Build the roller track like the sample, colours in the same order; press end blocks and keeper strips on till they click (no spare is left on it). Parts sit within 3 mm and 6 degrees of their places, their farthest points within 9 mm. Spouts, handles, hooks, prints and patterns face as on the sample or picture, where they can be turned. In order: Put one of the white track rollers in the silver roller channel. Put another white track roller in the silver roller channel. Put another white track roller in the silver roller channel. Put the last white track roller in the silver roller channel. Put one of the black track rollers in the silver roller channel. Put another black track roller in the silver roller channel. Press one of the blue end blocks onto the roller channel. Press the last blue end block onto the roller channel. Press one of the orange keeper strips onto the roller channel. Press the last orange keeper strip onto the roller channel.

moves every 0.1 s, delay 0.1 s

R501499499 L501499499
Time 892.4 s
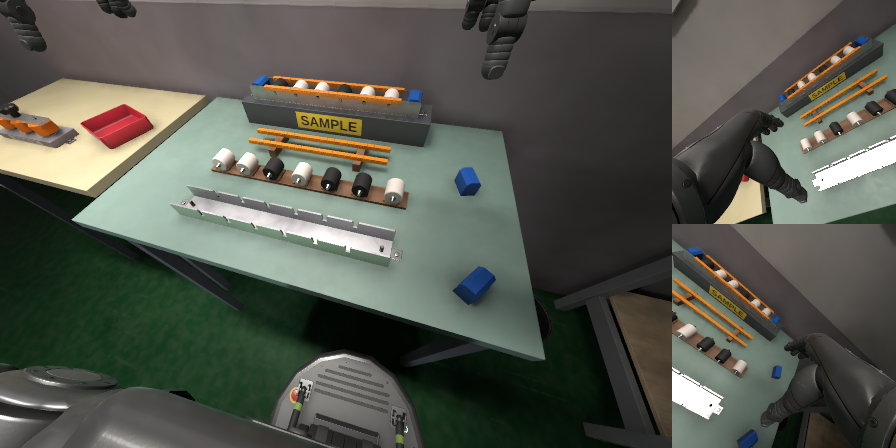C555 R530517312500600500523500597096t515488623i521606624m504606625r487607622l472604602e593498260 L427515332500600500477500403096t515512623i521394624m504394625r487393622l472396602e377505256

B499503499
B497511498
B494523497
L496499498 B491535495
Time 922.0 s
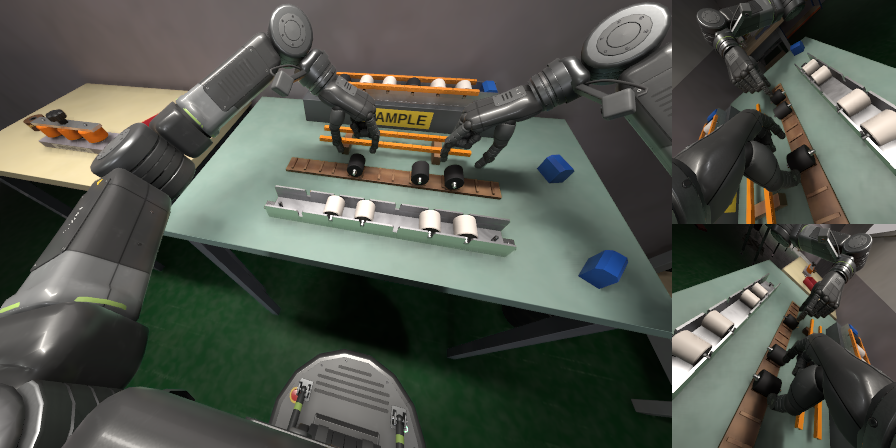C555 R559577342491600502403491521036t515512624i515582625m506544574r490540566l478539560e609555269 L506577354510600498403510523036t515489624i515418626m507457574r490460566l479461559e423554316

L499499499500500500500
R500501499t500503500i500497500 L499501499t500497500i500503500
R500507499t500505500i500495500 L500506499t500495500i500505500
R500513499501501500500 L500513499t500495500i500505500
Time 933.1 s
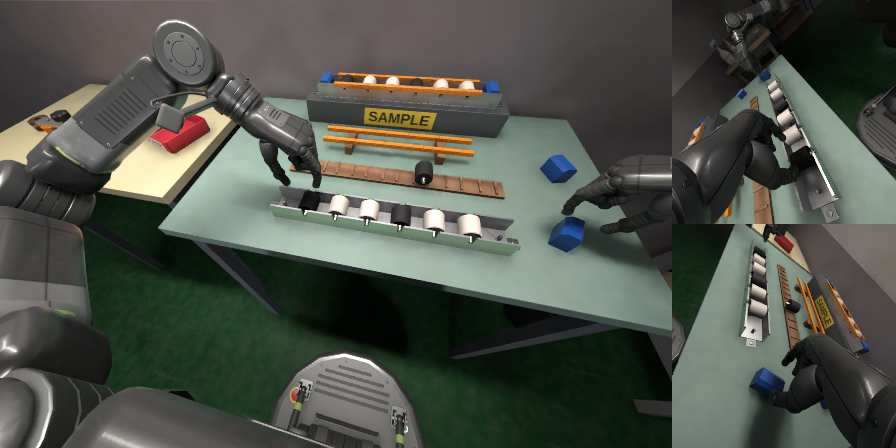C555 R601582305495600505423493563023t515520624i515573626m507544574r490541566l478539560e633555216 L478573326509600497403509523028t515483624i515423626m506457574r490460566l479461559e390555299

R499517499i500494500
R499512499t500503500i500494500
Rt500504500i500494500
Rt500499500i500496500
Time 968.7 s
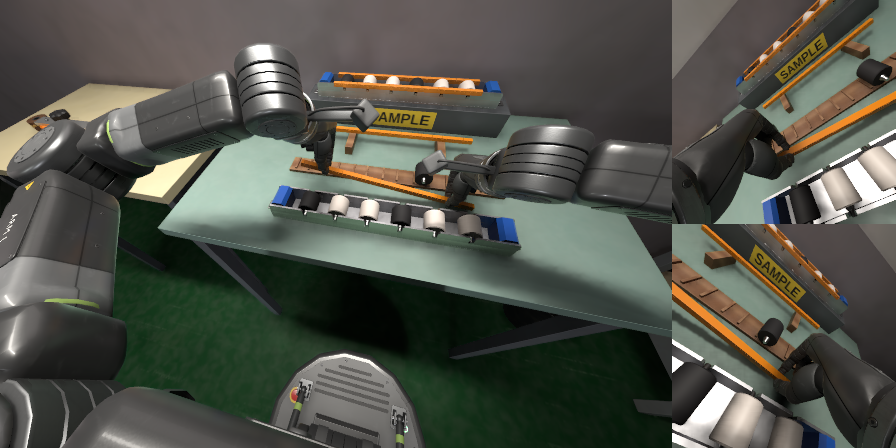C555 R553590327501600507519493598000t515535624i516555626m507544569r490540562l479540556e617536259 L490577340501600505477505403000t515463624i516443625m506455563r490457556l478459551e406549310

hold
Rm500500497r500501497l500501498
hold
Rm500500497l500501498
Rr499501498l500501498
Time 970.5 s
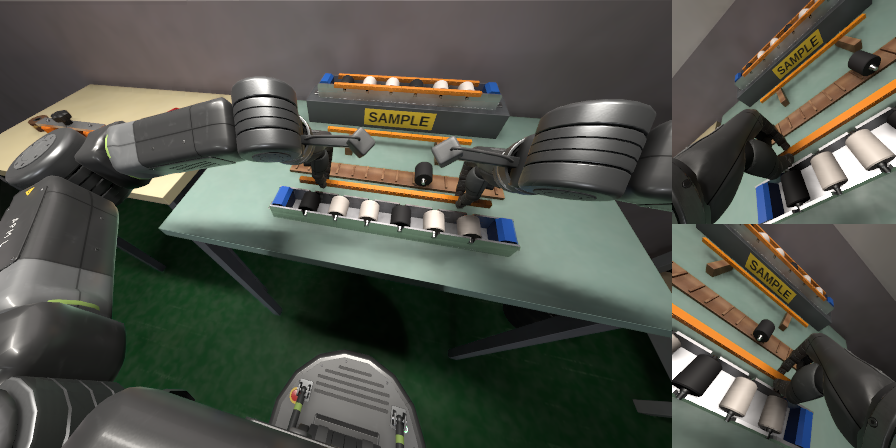C555 R553581319502600507522493597000t515535624i516555626m507545562r490543556l478542551e618530255 L488581333501600507477507403000t515463624i516443625m506455563r490457556l478459551e404551309

R499501495
L500500497
R500499499
Lt505473488
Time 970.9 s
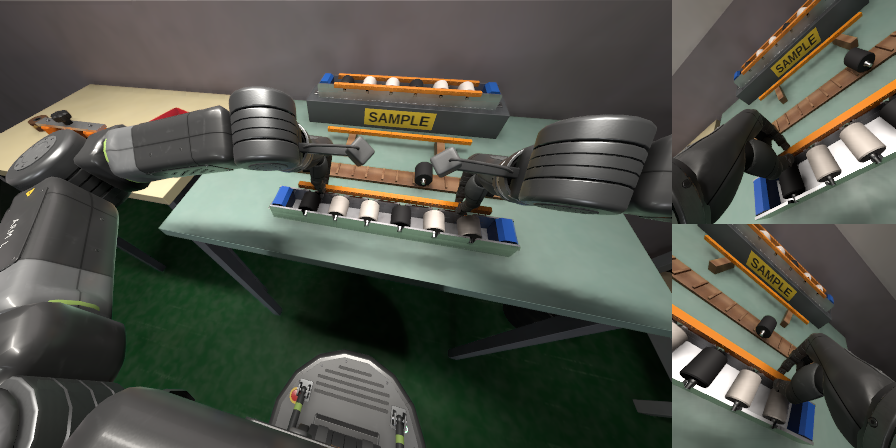C555 R553582317502600507523493597000t515535624i516555626m507545562r490543556l478542551e618531255 L488581332501600506477506403000t515463624i516443625m506455563r490457556l478459551e404551309

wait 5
L499499499
hold
hold
R500503498502500500500 L500502499503499500500
R500506497504500500500 L500504498505499499500
R500506497504500500500 L500505497504500500500
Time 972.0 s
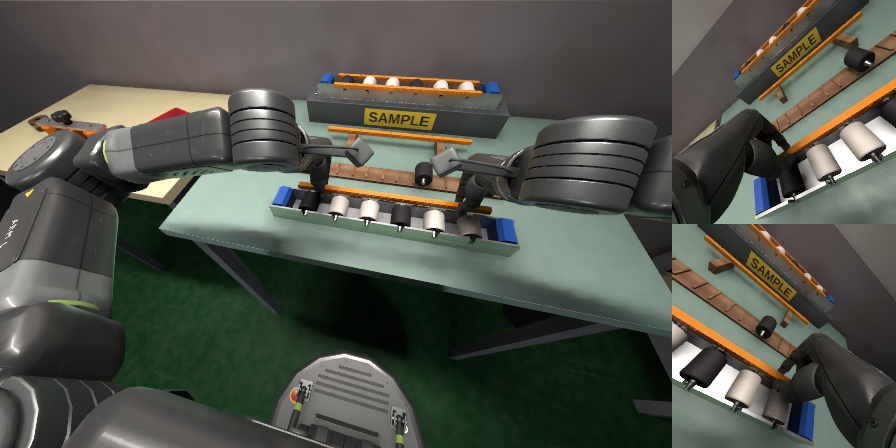C555 R553582317502600508523492597000t515535624i516555626m507545562r490543556l478542551e618531255 L488582332501600508477508403000t515463624i516443625m506455563r490457556l478459551e404551309

R499503497 L499502497
R499501497 L499501497
R499501497 L499501497
R500501499 L500502499
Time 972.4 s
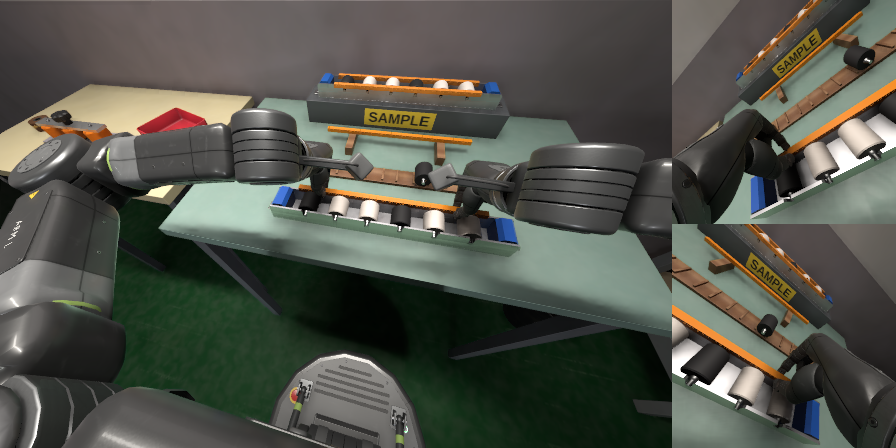C555 R552584316502599511523488597000t515535624i516555626m507545562r490543556l478542551e619532255 L488584331502599511477511403000t515463624i516443625m506455563r490457556l478459551e403553309

R500503500 L500502500
L500502500
hold
R500499499
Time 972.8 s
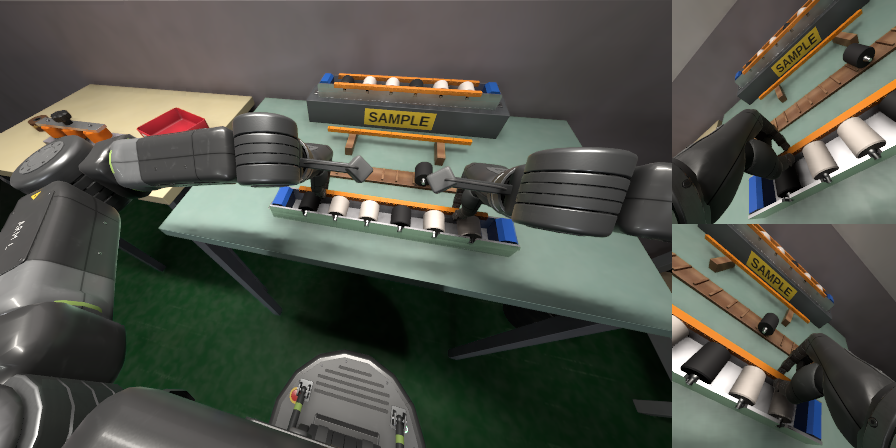C555 R553585316502599511523489597000t515535624i516555626m507545562r490543556l478542551e619533255 L488584331501599511477511403000t515463624i516443625m506455563r490457556l478459551e403553309

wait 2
R500501499 L500501499
R500503499 L500503499
R500504499 L500504499
R500505499 L500504499
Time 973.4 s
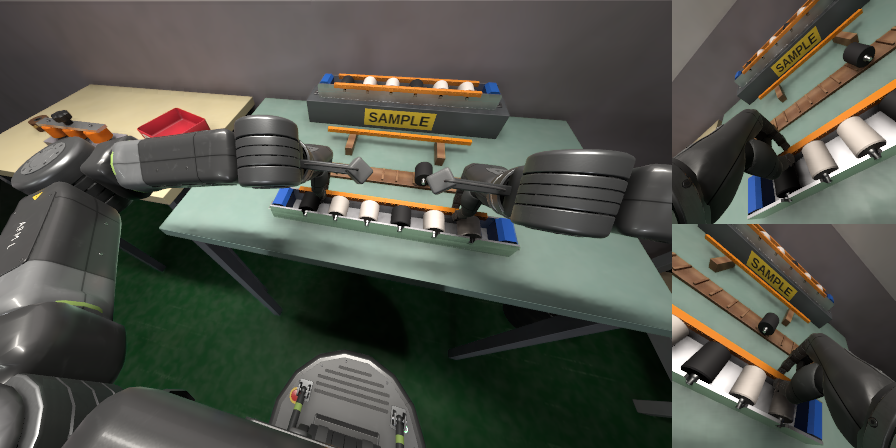C555 R553586317502599512523488597000t515535624i516555626m507545562r490543556l478542551e619533256 L488585331502599511477511403000t515463624i516443625m506455563r490457556l478459551e403554309

L500504499500500500500
hold
hold
R500501499 L500501499
R500499499e500495499 L500499499
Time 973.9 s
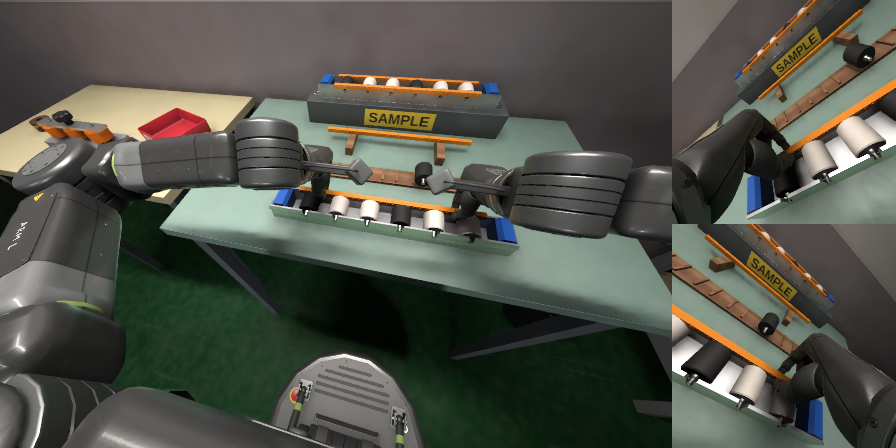C555 R553586317502599512523488597000t515535624i516555626m507545562r490543556l478542551e619534256 L488585332502599512477512403000t515463624i516443625m506455563r490457556l478459551e403554309

R500497499 L500497499
R500496499 L500497499
L500497499
hold
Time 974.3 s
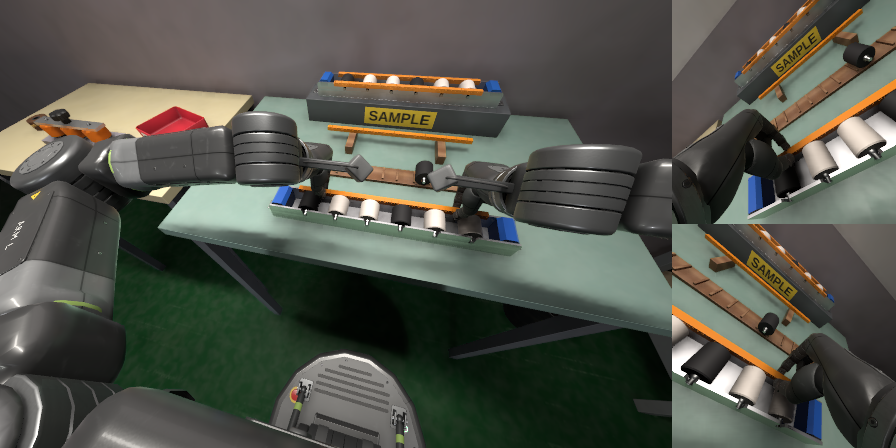C555 R552585316502599511523489597000t515535624i516555626m507545562r490543556l478542551e619532255 L488584331502599511477511403000t515463624i516443625m506455563r490457556l478459551e403553309

hold
hold
Lt505475489i505523488
L500500499t502481493i503517492m500500501r500500501l500500501
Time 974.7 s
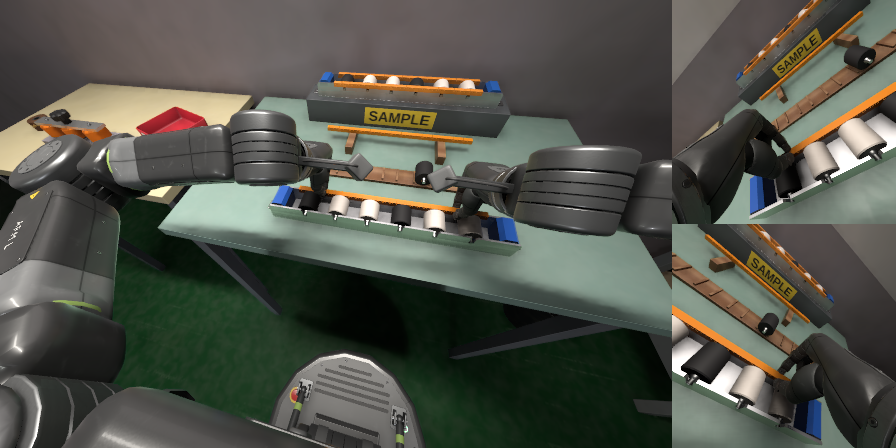C555 R553585316502599511523489597000t515535624i516555626m507545562r490543556l478542551e619532255 L488583331502599512477512403000t516461623i517448624m506455562r490457556l478459551e403553309

L500499499t502480492i503517492r500501501
Lt502479492i503518492m500501502r500501501l501500501
Lt501480492i501519491
L500500499t503481491i503520490
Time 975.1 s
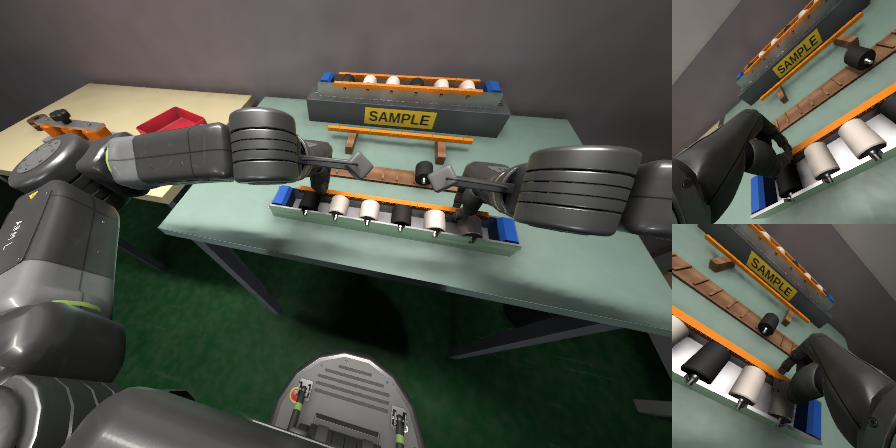C555 R553585316502599511523489597000t516535624i516555626m507545562r490543556l478542551e619532255 L488583331502599511477512403000t514458623i517448624m506455564r490458557l478459552e403553309

Lt504480490i504521489
Lt504479490i504522488m500500499
Lt504478490
L500499499t504477489i504523487r500499499
L500498499m500499499l500500499
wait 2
R500499499t502516495i502484494 Lt503480490i503520489m500500501l500500501
R500500499t500500499i500499500 Lt502495497i501505496m500501504r500500503l501501503
R500501499t500499500i500501500 Lt500512501i498488501m500503506r500504506l501502507
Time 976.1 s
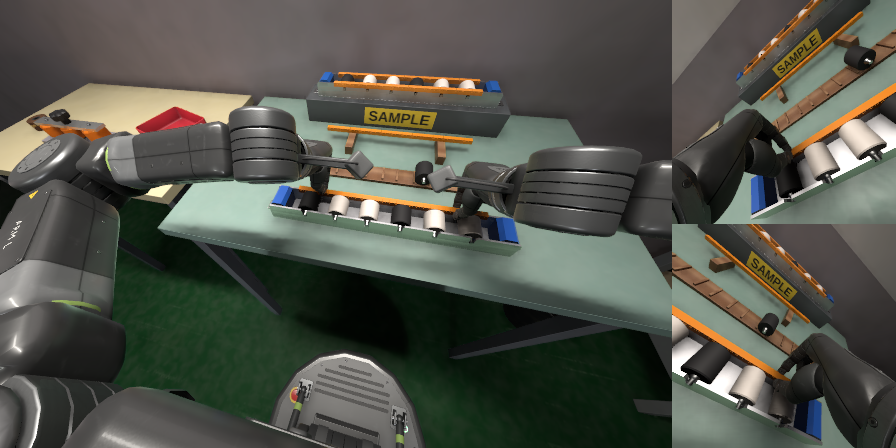C555 R552585316502599511523489597001t516534625i516555626m507545562r490543556l478542551e619532255 L488583331502599511477511403000t515458623i518448624m507455564r490457556l478459551e403552309

Rt500499500i500501500 Lt500518502i497482502m500502508r500504507l500501504
R500499499t500499500i500502499 L500498499m500502505r500501506l500501502
R500495499t500498500i500502500 L500495500m500500502l500500502
R501482502t500492500i499510499m500499504r500498504l500499502 L501485505i500497500m500500502r500500502
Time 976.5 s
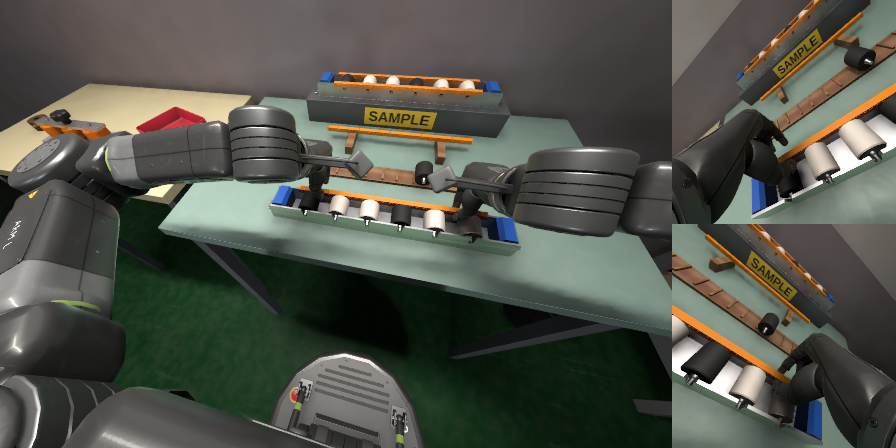C555 R552585316502599511523489597004t515532624i516558626m507545563r490543556l478542551e619532255 L488582331502599511477511403015t515475624i515431626m507458572r490460564l478460557e403552309

R503472508t500489500i499513499l501498505 L502476513r500500501e502487502
R509473525499500500500t500493500m500499508r500498507l500499504 L503478530m500499502l501500501e504488502
R515482541t500498500i500505500m500500505 L505487545499500500500e505494503
R519491552499500500500m500500506r500500504l500500502 L506496555
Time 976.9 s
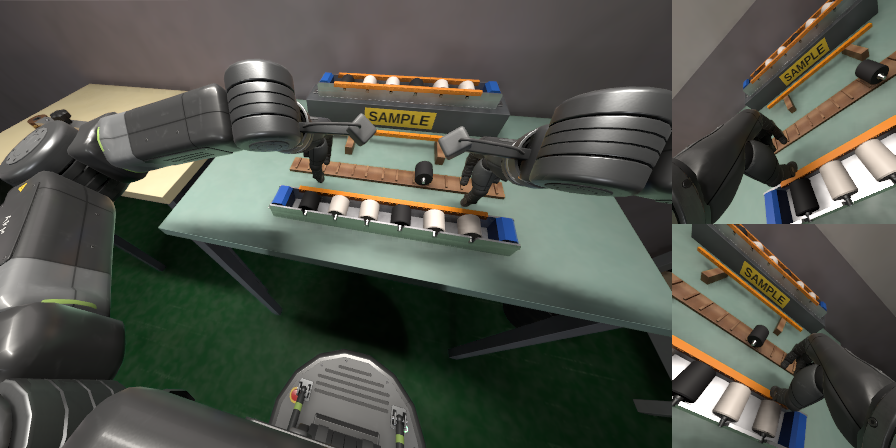C555 R556575326502599510523490597019t515523625i515570625m507544570r490540563l478540556e618528256 L489575343501599511477511403018t515476624i515430626m507457574r490460566l479460559e406548310

R519498554499500500500m500499503r500500502 L506498557499500499500l500500501
R520499554499500500500m499500502r500500502l500500502e487504519 L506499556
R519499553m499500501r500500502l500500502e485503520 L506498555500500500500
R519499553500500500500m500500501e482503522 L506498555500500500500
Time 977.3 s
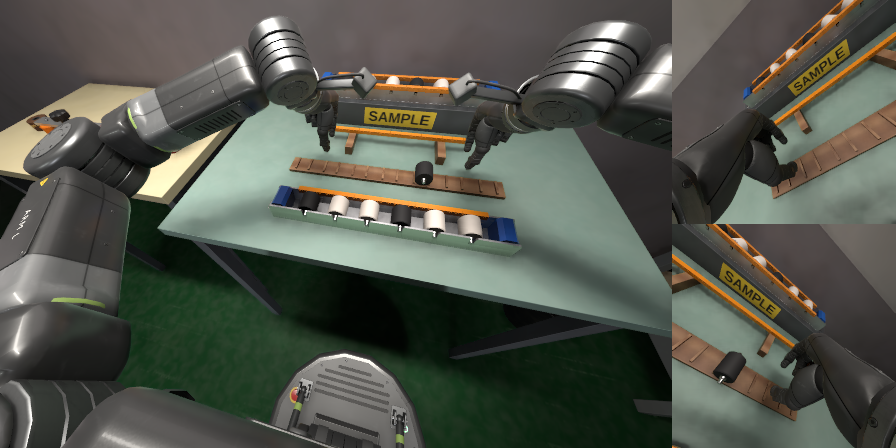C555 R563574345502600508523492597019t515523625i515571625m506543573r490540565l478540558e614529260 L491574362502600509477509403018t515476624i515429626m507457574r490460566l479460559e410549312

R518500551499500500500m500500501 L506499553
R516502544 L505502546500500499500
R512504534l501499501 L504504535500500500500
R507503519 L502502519
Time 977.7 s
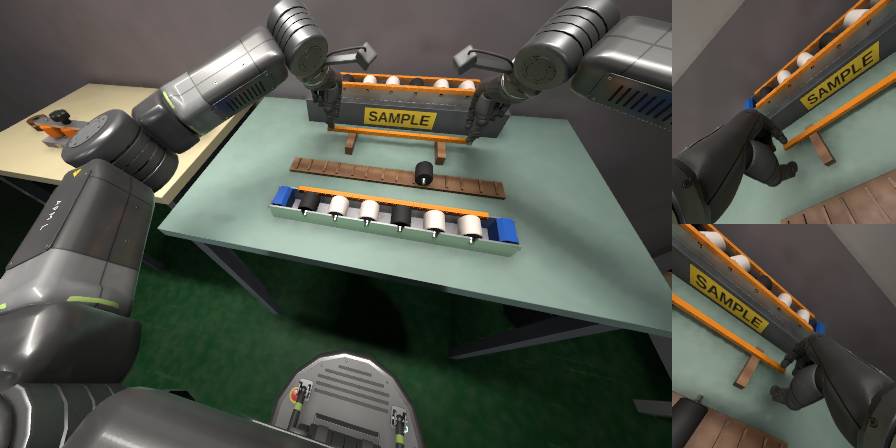C555 R570575365501600506523494597018t515523625i515571625m506543574r490541566l478540559e606531269 L493575383502600507477507403018t515476624i515429626m507457574r490460566l478460560e420548315

L501500506
hold
hold
hold
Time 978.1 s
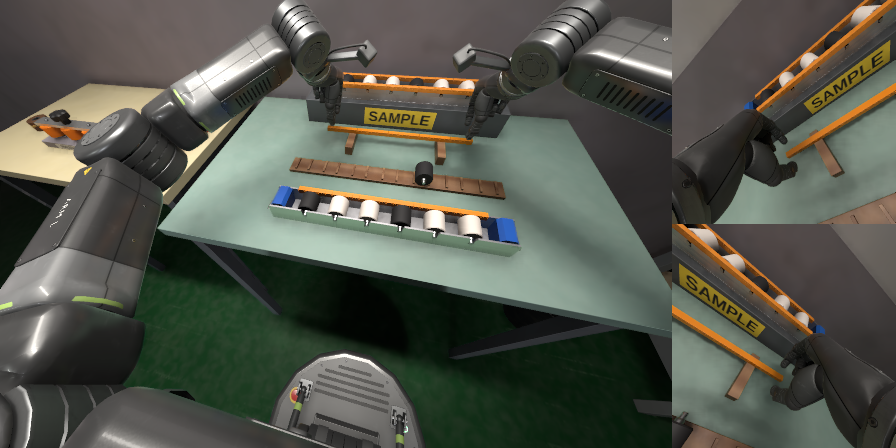C555 R571576368502600507523493597018t515523625i515571625m506543574r490540566l479539560e604533271 L494576386502600507477508403018t515476624i515429626m507457574r490460566l478460560e423549316

hold
hold
R493507508t500503500i500498500 L510507504t500497500i500504500
R487514517t500506500i500496500 L520515508499500500500t500495500i500506500
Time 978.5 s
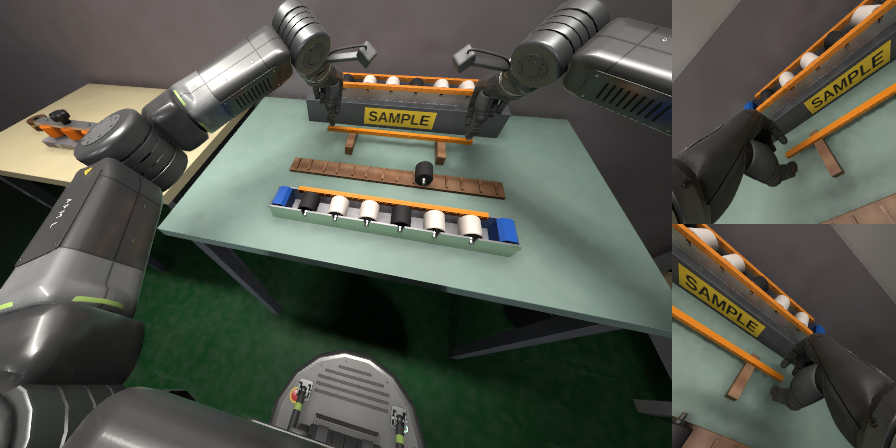C555 R571576368502600507523493597018t515523625i515571625m506543574r490540566l479539560e604533271 L494576387502600508477508403018t515476624i515430626m507457574r490460566l478460560e423549316

R486521518499500500500i500495500 L521522509t500495500i500506500e523506505
R491520513t500505500i500495500e486509512 L514521507t500495500i500506500e515506503
R495517505t500505500i500495500e493508506 L507516502t500496500i500506500
R498509500i500495500e497504503 L502510499t500496500i501507500
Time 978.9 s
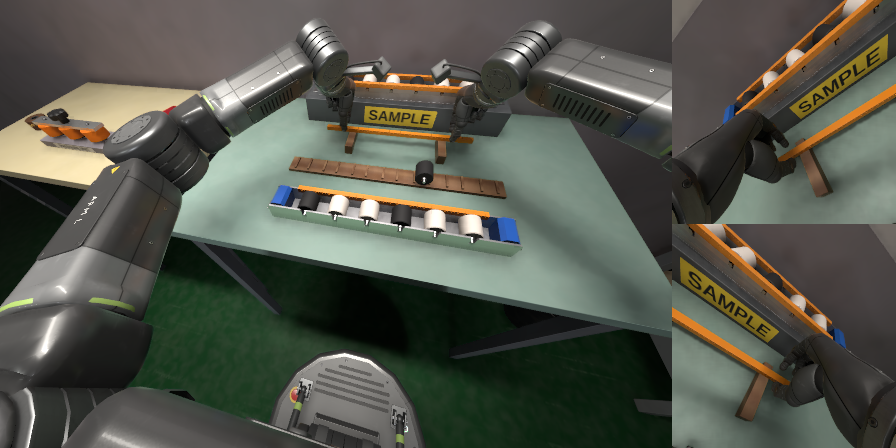C555 R566584374502600506523494597009t515530625i516565625m506543574r490540566l479539560e598536276 L501584390501600506477506403008t515470624i515437626m507457574r490460566l478460560e430550317

R500504498t500505500i500495500 L500504498t500496500i501507500
Rt499505500i500495500 Lt500495500i501507500
Rt499505500i500495500 Lt500495500i500501499
Rt500501500i501494500 Lt500494498i501508497
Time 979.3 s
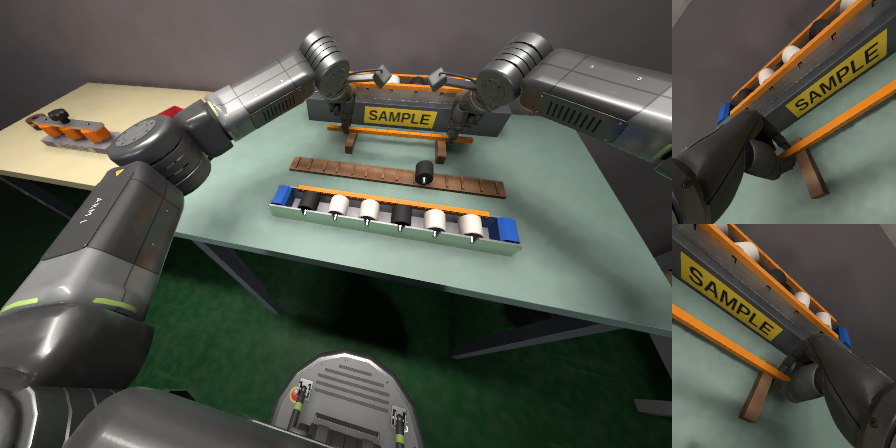C555 R566586375502600506523494597001t515535625i516560626m506543574r490540566l479539560e598537277 L502586390502600507477507403002t515467625i516443627m507457574r490460566l478460560e431552317

Rt501510496i502489496m500500499r500500499l500500499 Lt501483493i503519492m500500497r500500497l500500498
Rt503522491i504480491m500500497r500500497l500500497 Lt503474488i506529486
Rt504531486i505473486l501500497 Lt503471487i506529485m500500497r500500497l501500497
Rm500500497r500500497 Li506529485m500500497r500500497
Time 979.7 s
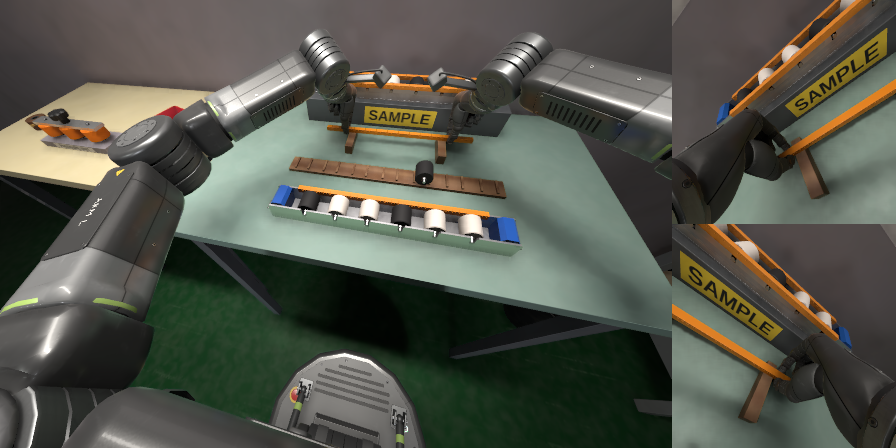C555 R566586375502600506523494597000t516537624i518557625m506543572r490540564l479539558e598537277 L502586390502600507477507403000t515465624i516445626m507457571r490460563l478460558e431552317

Rm500500497r500500497l501501497 Lm500500497l501499498
Rm500500497 Lm500500497r500500497l501499498
Rm500500497r500500497l500500498 Lm500500497l500500498
Rm500500497r500500497l500500498 Lm500500497r500499497l500500498
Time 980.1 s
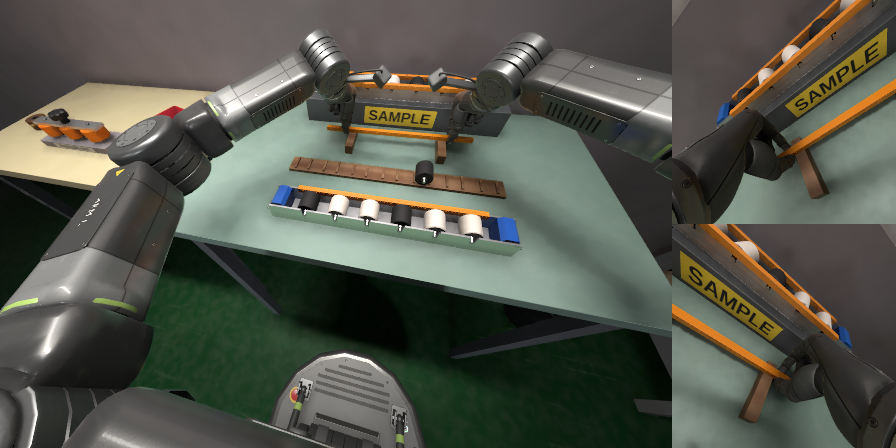C555 R566586375502600506523494597000t515537624i516557625m506544569r490540561l479540555e598537277 L502586390502600507477507403000t515465624i516445626m507456568r490460560l479460555e430552317

hold
Rm500500497r500501497l500501498 Lm500500497r500499498l500499498
R499496498 L500497498
R499484496 L499485496
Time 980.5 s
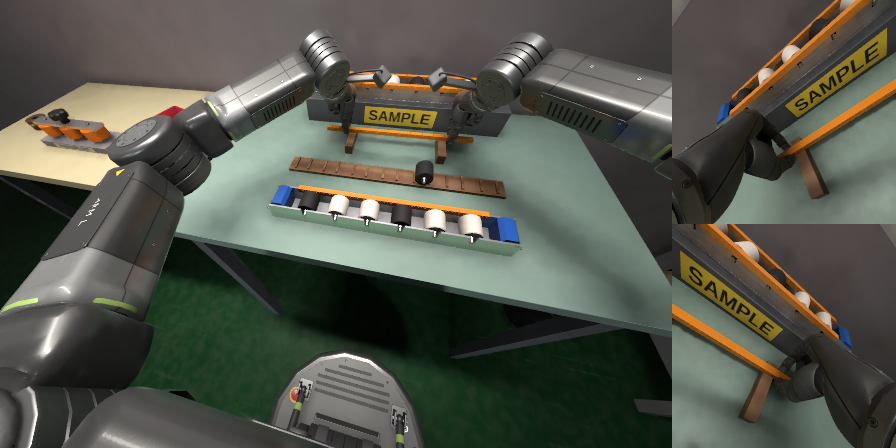C555 R566586375502600506523494597000t515537624i516557625m506544565r491541557l479540552e598537277 L502586390502600507477507403000t515465624i516445626m507456564r490459558l478459552e430552317

R498472491m500501498r499501499l500501499 L498472491m500499499r500499499l500499499
R494470475 L494470475
R489479457 L490478457
R487489446r500502499e525488476 L487488447r499499499e469497492
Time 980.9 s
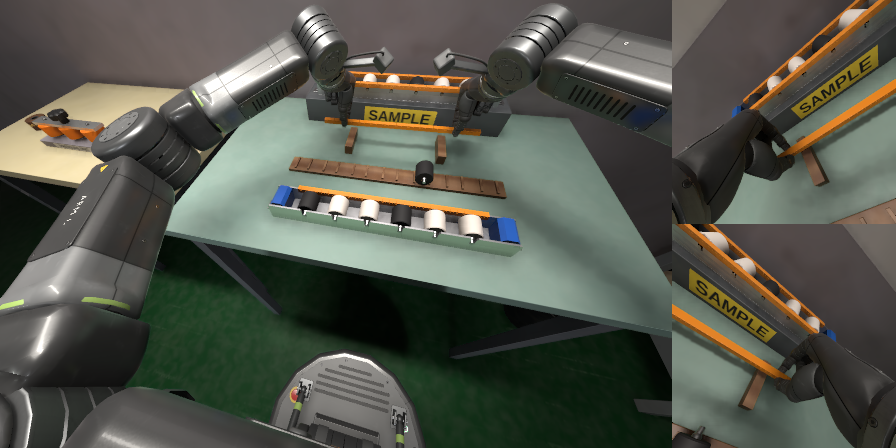C555 R565577368502600506523493597000t515537624i516557625m506545563r490542556l478541551e600533274 L500578383502600507477507403000t515465624i516445626m507455563r490458557l478458551e428549317

R487495443e523490475 L487495444499500500500e469498491
R487499443e520492477 L487499443
R486500443 L487501443
R486500443 L487499443
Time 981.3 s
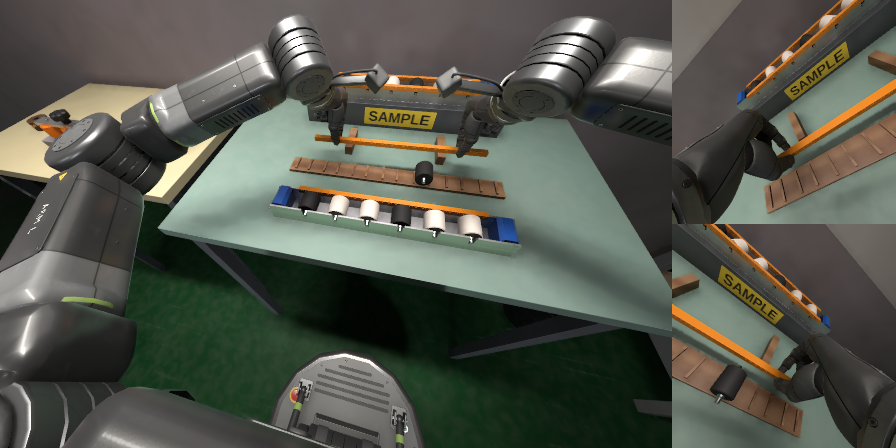C555 R560576346502600507523493597000t515537624i516557625m506545563r490543556l478541551e610529265 L495576361502600507477507403000t515465624i516445626m507455563r490457556l478458551e415548314

R486499443 L487499443
R486499442e512495482 L487499442e483497492
R486499442e509493484 L487499443e486496493
R487500444e507494486 L488500444e490497495
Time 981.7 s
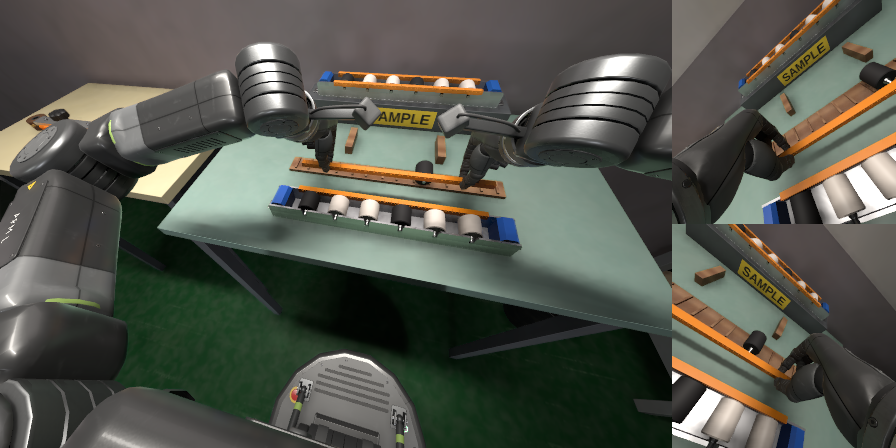C555 R554576323502600507523493597000t515537624i516557625m506545563r490543556l478541551e616528256 L490576338502600507477507403000t515465624i516445626m507455563r490457556l478458551e407549310

R487503447e505496489 L488503446e493498496
R490510458e502498495 L491509458
R493515471e501503500 L494515471
R496512485 L497512485
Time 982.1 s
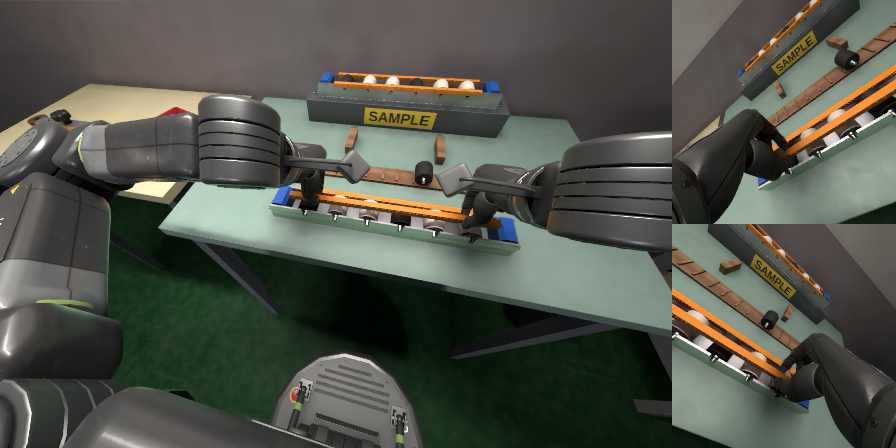C555 R550579305502600507523493597000t515537624i516557625m506545563r490543556l478541551e619526252 L486579320502600507477507403000t515465624i516445626m507455563r490457556l478458551e403548309

R498506494
R499500499499500501500 L500499499499500500500
hold
hold
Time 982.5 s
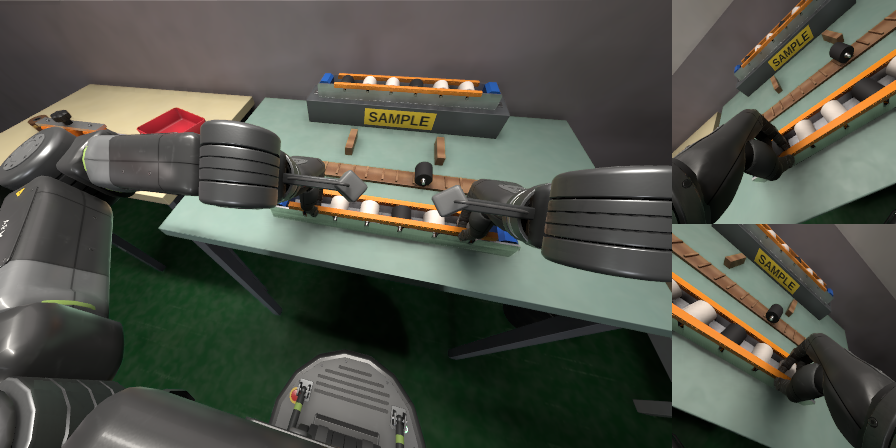C555 R549581302501600506523494597000t515537624i516557625m506545563r490543556l478541551e619528252 L485581317502600506477506403000t515465624i516445626m507455563r490457556l478458551e403550308

hold
Rt505529487
R499501499 L500501499501500500500
R499505498502500500500 L500505499502500500500
R498507498 L500506499
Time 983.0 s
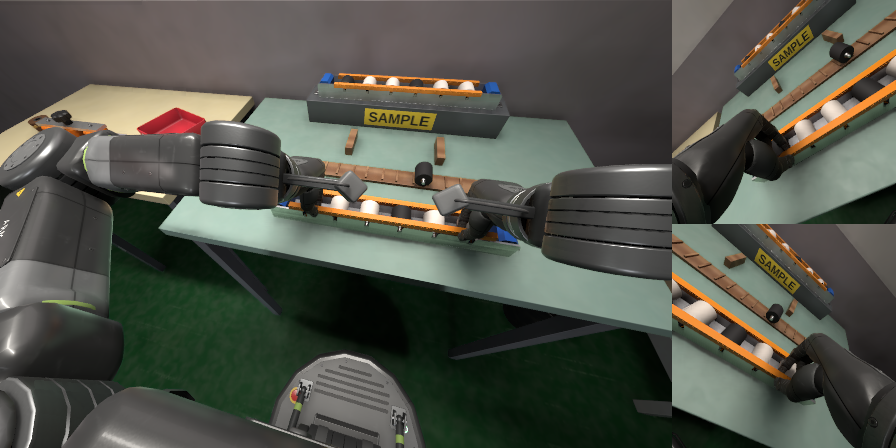C555 R549582302501600506523494597000t515537624i516557625m506545563r490543556l478541551e619528252 L485582318502600506477507403000t515465624i516445626m507455563r490457556l478458551e403550309

R499505499 L500504500
R499502501 L500502501
R500501501 L500501501
R500501501 L500501500t505472487
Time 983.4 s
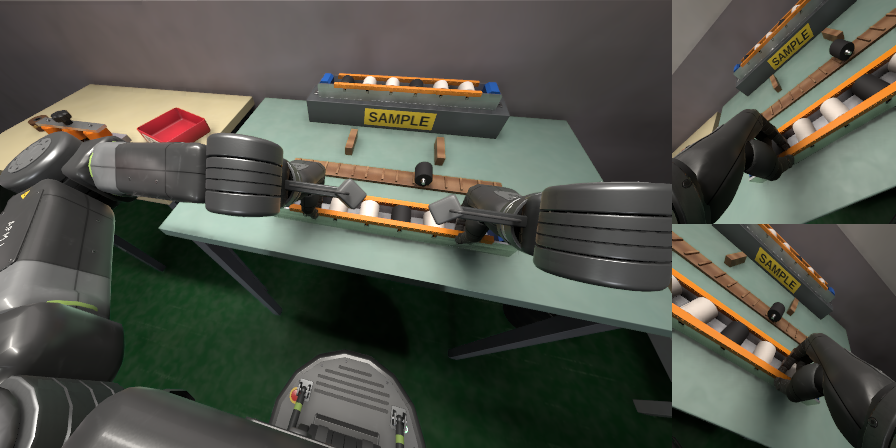C555 R549584302501600507523493597000t515537624i516557625m506545563r490543556l478541551e619529253 L485584318502600507477507403000t515465624i516445626m507455563r490457556l478458551e402551308

R500502499 L500502498
hold
R499501498
hold
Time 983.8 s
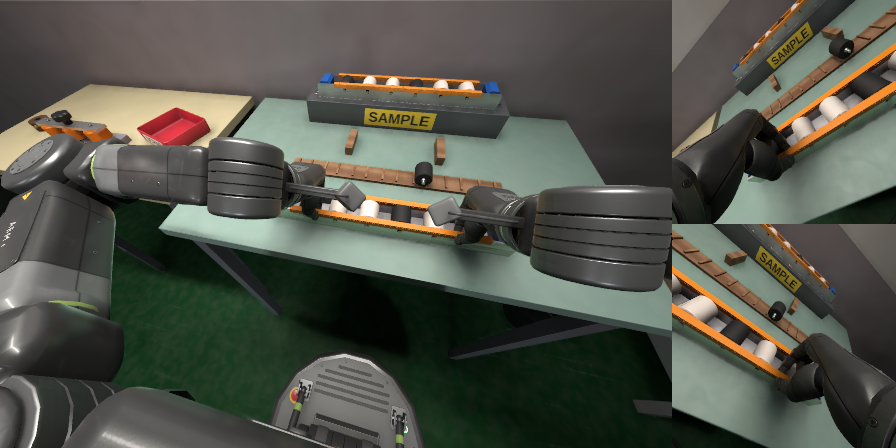C555 R549585303501600507523493597000t515537624i516557625m506545563r490543556l478541551e619530253 L485585318502600507477507403000t515465624i516445626m507455563r490457556l478458551e402552308

hold
hold
R500501499t506529487 L500501499
R500503499 L500503499
R499504499 L501504499
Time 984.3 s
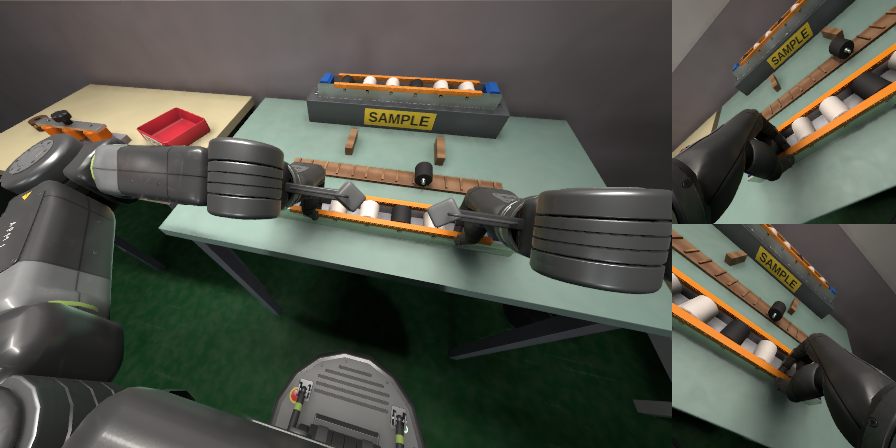C555 R549585302501600507523493597000t515537624i516557625m506545563r490543556l478541551e619530254 L485585318502600507477507403000t515465624i516445626m507455563r490457556l478458551e402552308

R499504499 L500504499
L500504499
hold
hold
